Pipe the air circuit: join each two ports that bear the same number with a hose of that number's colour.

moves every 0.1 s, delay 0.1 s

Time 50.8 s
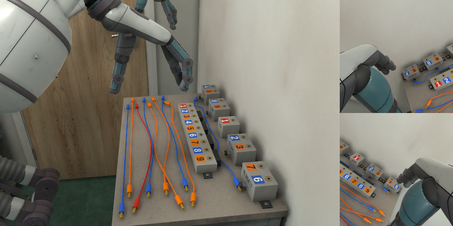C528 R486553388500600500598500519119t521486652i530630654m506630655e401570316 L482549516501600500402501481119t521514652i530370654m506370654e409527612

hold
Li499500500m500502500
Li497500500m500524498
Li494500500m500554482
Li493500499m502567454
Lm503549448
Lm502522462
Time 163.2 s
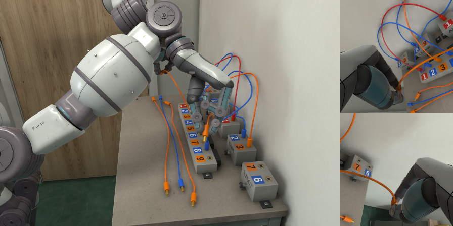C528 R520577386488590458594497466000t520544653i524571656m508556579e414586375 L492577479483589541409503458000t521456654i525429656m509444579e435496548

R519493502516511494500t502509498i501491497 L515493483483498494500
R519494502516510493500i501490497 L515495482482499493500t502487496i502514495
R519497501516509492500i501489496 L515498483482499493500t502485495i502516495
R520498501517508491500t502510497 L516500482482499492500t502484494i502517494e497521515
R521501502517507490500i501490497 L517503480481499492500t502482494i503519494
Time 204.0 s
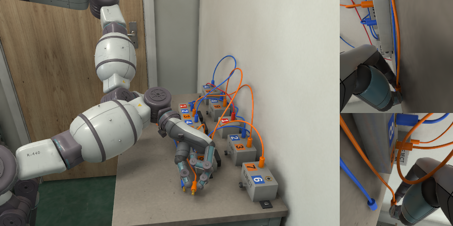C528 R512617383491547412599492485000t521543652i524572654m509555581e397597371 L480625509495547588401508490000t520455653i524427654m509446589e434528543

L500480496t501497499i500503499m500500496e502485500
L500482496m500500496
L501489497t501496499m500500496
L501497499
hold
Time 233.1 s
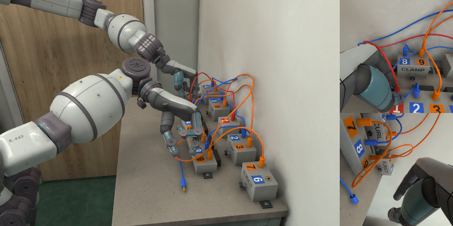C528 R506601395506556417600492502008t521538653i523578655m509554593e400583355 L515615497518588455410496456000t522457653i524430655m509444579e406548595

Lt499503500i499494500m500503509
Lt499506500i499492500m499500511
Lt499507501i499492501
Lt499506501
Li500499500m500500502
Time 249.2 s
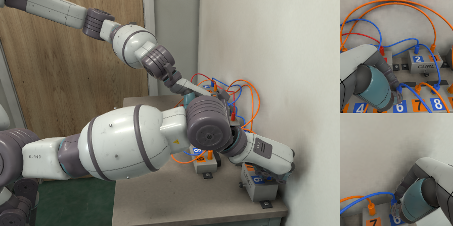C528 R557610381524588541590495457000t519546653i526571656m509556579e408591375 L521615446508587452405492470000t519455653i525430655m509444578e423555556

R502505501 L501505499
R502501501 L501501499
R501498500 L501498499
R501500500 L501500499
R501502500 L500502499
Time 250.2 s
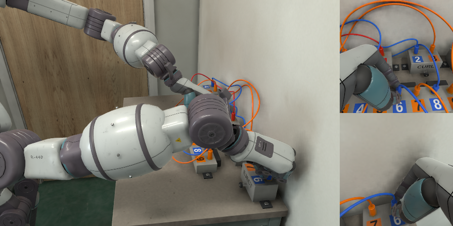C528 R557610382523588541590496457000t518546653i525571656m509556578e408591375 L521615446507588452405492470000t517454652i526430656m509444578e423555556

Rt505514496i502486495 Lt507480493i502522491
Lt507478492i502525489
Lt507475491i502527488
Rt505516496i502485495 Lt508473490i505528488
Rt505519494i503482493 Lt508476491i505526489
Rt504512496i502488496 Lt507477492i504525490
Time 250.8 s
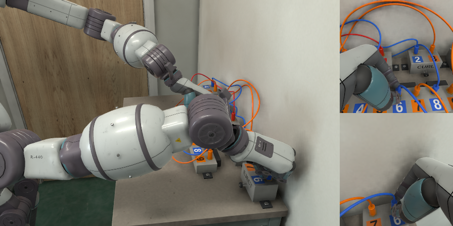C528 R557610382523588541590496457000t518545653i524571656m509556578e408590375 L521615446507588452405492470000t516454652i524430655m509444578e423555556

Rt501503499i501497499 Lt507486496i503515494m500502503
Rt500499500i500501500 Lt505501499i499500498m500501511
Rt500499500 Lt504509501i493492499m500500511
Rt501499500 Lt505510501i497491499m500499511
Rt501499500i500501500 Lt504510501i497491500m499499511
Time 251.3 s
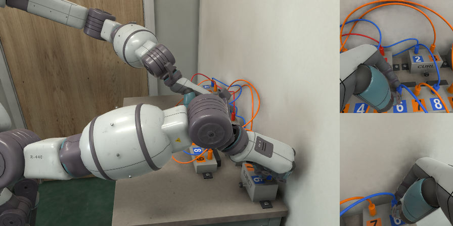C528 R557610382523588541590496457000t518544653i525573656m509556578e408591375 L521614446507588452405492470002t520458653i525426655m509446585e423554556

R501502500t500496500i499503500 Lt501504500i498496500m499499511
Rt502492500i499507499m500499505 L501505500i499500500m499498510
Rt503490500i499507499m500497506 Lt500499500
Rt503491500i499504499m500500507 Lt499499500
Rt503494500m500500504 Lm500499503
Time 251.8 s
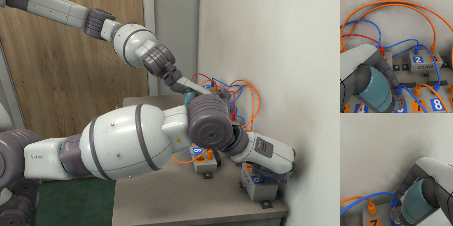C528 R557610382523588541590496457010t520536653i524580655m509554583e408591375 L521615446507588453405492470011t522464653i523420655m508445597e423555556

Ri500499500m500500503 Lm500499502
Rt500502500m500500503
Rt499504500
R500500499m499500503 L500502500m500500501
R499496498m499500503 L500497502m501500500
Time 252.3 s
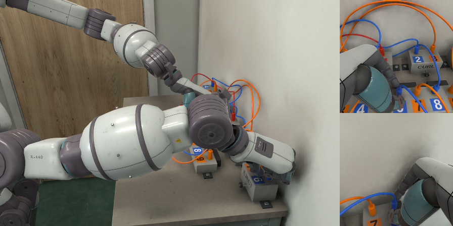C528 R557610382523588541590496457011t522536653i523579655m509554588e408591375 L521615446507588452405492470010t521463653i523421655m508445597e423555556

R497488495 L499489505m500500499e501492508
R494477492t500501500m500500503 L498478510e501487515
R490466489 L496467516m500500497e501482521
R485459488500498501500 L492459521500501500500e499479527
R480455488499496501500 L489454524501502500500m500501497e498476530
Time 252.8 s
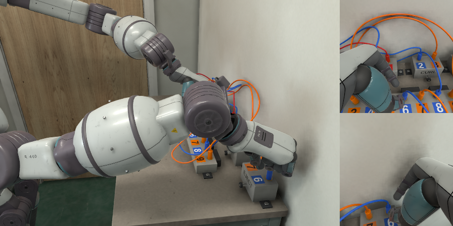C528 R553597377523588541590496457009t522537653i523579655m508554592e407588369 L520602452508587452405492470010t521463653i524421655m509445595e424548564

R475455490499494502500 L486454525502503500500e497475531
R471459493498493502500 L483457526503503501500e495475531
R467462497497490502500 L479459526504504500500e493474532
R463464500497488503500 L476460527505505500500e491474533
R458469503496486504500 L472466528506506500500e489476533
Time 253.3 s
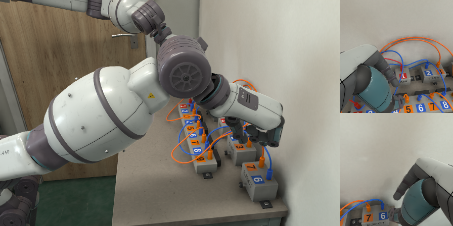C528 R538577375515591540595497470009t522537653i523579655m508554592e403584358 L510580465506590457403495475010t521463653i524421655m508446593e421535581

R455473507496484503500 L469471528506506500500e487478533
R452479510495484503500 L467475528506506500500e485479532
R450485511495484503500 L466480528506506500500e483482531
R449489513496486503500 L465485526506506500500e481485530
R449493514497487502500 L465490526505505500500e480488529
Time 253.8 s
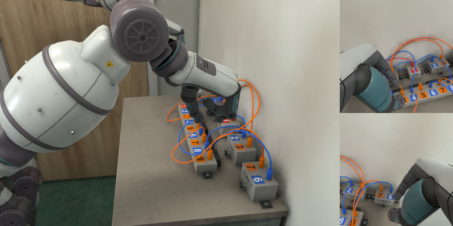C528 R513566379503594533600498495009t522537653i523579655m508554592e393582348 L494569479504594466401499484010t521463653i524421655m508446593e413526597

R449498516497489502500 L465494525504504500500e479491529
R451501515498491502500 L466497524503504500500
R457503514499494502500 L470500520
R465504511499496502500 L475501516502502501500
R476504508500497501500 L483503511
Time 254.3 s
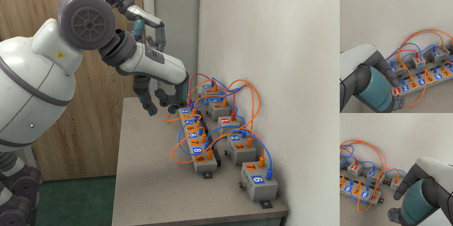C528 R490566387498596529600499508009t522537653i523579655m508554592e380586343 L478567491504595470401501489010t521463653i524421655m508446593e403524610

R487504505500498501500 L491502507
R495503502 L497502503
hold
hold
hold
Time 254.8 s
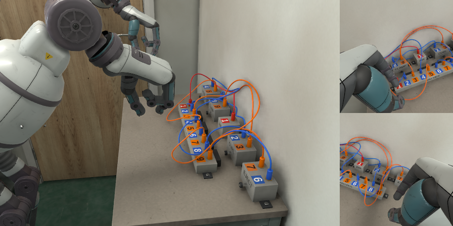C528 R487567388497596529600500510009t522537653i523579655m508554592e377587343 L476567492503595470401500490010t521463653i524421655m508446593e401524611

hold
hold
hold
hold
hold
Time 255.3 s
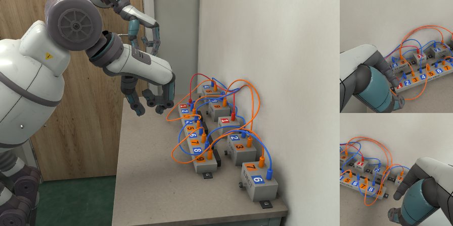C528 R487567388497596529600500510009t522537653i523579655m508554592e377587343 L476567493503595470401500490010t521463653i524421655m508446593e401524611

hold
hold
hold
hold
hold
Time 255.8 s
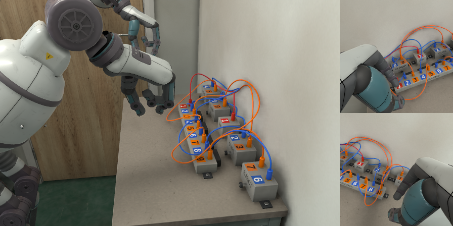C528 R487567388497596529600500510009t522537653i523579655m508554592e377587343 L476567492503595470401500490010t521463653i524421655m508446593e401524611

done
